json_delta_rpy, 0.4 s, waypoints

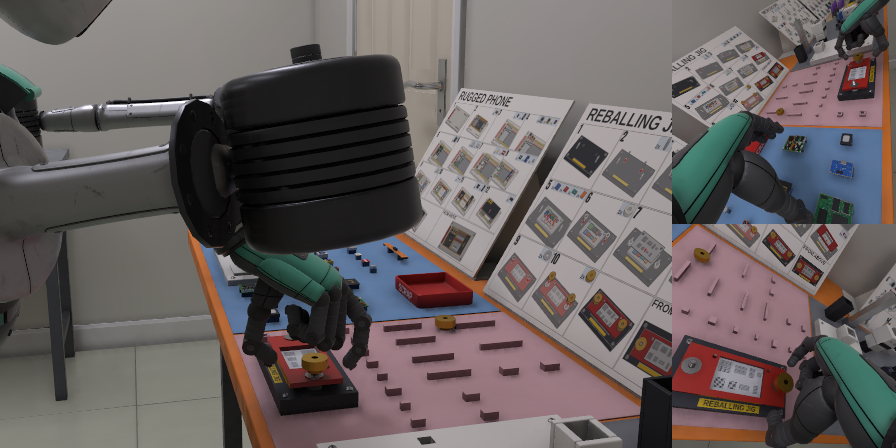R 428 -27 42, 0 0 -100, 95 -31 0, 40, tips 15 12 115, 14 89 117, 7 44 70, -10 42 61, -22 40 55. L 478 321 90, 0 -30 -96, -63 75 -23, 96, tips 15 12 123, 21 -106 124, 4 -106 125, -13 -107 122, -28 -104 102. Base. Camera 276 -734 335, 24 95 -21, 97 -25 0

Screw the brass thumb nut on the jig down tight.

{"right": {"position": {"x": -4.2, "y": 4.2, "z": 7.1}, "rotation": {"roll": 0.2, "pitch": 0.0, "yaw": -7.5}, "grip": 0.55, "thumb": {"thumb_x": 2.1, "thumb_y": -11.0, "thumb_z": 9.7}, "index": {"index_x": 1.1, "index_y": 4.8, "index_z": 8.0}, "middle": {"middle_x": -0.8, "middle_y": -0.9, "middle_z": 3.6}, "ring": {"ring_x": 0.0, "ring_y": -0.9, "ring_z": 4.3}, "little": {"little_x": 0.4, "little_y": -0.1, "little_z": 3.9}}, "left": {"position": {"x": -0.1, "y": -0.2, "z": -0.3}}, "base": {"forward": 0.1, "left": 0.0, "turn_left": 0.0}}
